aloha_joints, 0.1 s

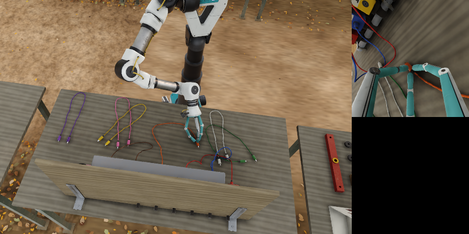R joints 56 42 -119 112 -9 -69 -67, 526 -119 21, 70 2 -71, -71 -2 -70, 12, tips 0 -12 199, 11 6 200, -11 6 199. Torso joints 505. Base. Camera 1186 -473 1426, -50 16 -85, 23 97 5
[0.985, 0.731, -2.080, 1.950, -0.161, -1.201, -1.162, 0.07, 0.000, -0.012, 0.199, 0.011, 0.006, 0.200, -0.011, 0.006, 0.199, 0.505, 0.000, 0.000, 0.000]

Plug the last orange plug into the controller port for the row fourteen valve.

[0.975, 0.724, -2.082, 1.924, -0.170, -1.185, -1.152, 0.07, 0.000, -0.012, 0.199, 0.011, 0.006, 0.200, -0.011, 0.007, 0.200, 0.505, 0.000, 0.000, 0.000]
